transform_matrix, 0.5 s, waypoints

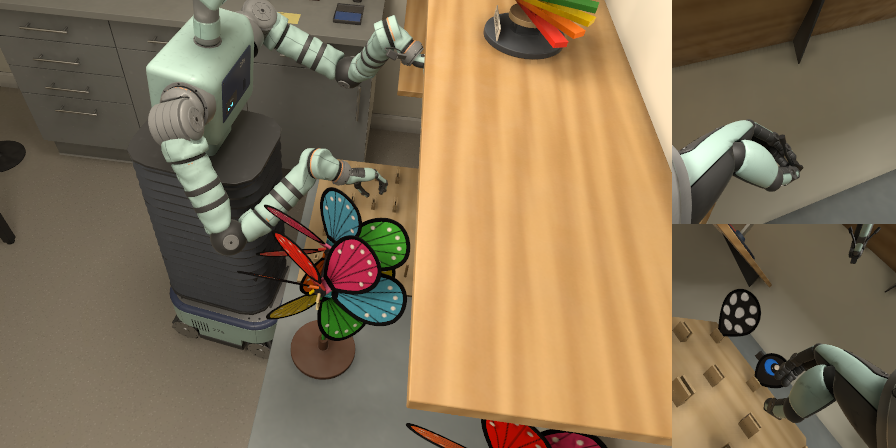R 499 -59 920, 37 15 -92, 86 33 39, 26, tips 13 20 104, 20 59 106, 5 58 105. L 626 56 1186, 42 -48 -77, -91 -25 -34, 5, tips 13 -30 104, 20 -48 105, 5 -47 105. Base. Camera 655 -1115 1994, -16 64 -75, 96 27 3
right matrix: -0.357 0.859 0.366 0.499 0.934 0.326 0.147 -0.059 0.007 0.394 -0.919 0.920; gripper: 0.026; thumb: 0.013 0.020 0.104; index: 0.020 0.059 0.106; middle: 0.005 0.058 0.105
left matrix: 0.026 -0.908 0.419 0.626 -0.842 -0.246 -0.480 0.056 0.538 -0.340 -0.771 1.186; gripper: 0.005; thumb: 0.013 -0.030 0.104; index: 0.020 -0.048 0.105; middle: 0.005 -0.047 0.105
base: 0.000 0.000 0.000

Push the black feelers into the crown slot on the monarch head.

right matrix: -0.204 0.968 0.142 0.601 0.979 0.200 0.048 -0.057 0.018 0.149 -0.989 0.946; index: 0.020 0.058 0.105
left matrix: 0.025 -0.907 0.419 0.627 -0.843 -0.245 -0.480 0.055 0.538 -0.341 -0.771 1.186; gripper: 0.000; thumb: 0.013 -0.038 0.101; index: 0.019 -0.046 0.104; middle: 0.005 -0.043 0.103
